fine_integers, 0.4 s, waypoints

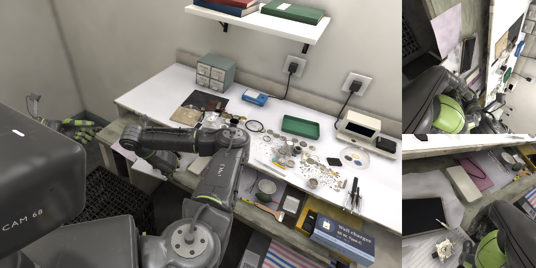R 466 -230 846, 20 7 -98, -24 -96 -12, 4, tips 18 33 106, 18 61 108, 6 43 74, -10 41 66, -22 39 59. L 544 -21 1017, -32 -91 28, -35 39 86, 12, tips 15 -28 124, 15 -66 125, 6 -44 74, -10 -40 66, -21 -39 60. Camera -110 -171 1544, 71 -23 -67, -25 -97 7
46618,-22975,84571,-30103,3808,-2834,440,1755,3283,10648,1821,6110,10819,606,4337,7427,-990,4054,6617,-2173,3942,5910,54445,-2126,101691,11847,-5076,1139,1242,1509,-2753,12406,1536,-6632,12518,647,-4357,7395,-955,-3992,6616,-2109,-3927,6002

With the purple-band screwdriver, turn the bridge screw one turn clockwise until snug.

46184,-22982,81667,-30315,3498,-2517,371,1761,3326,10645,1838,6013,10820,574,4372,7377,-993,4065,6557,-2155,3942,5913,54459,-2136,101680,11842,-5078,1144,1191,1560,-2817,12431,1524,-6655,12517,643,-4351,7397,-959,-3983,6614,-2089,-3937,6002
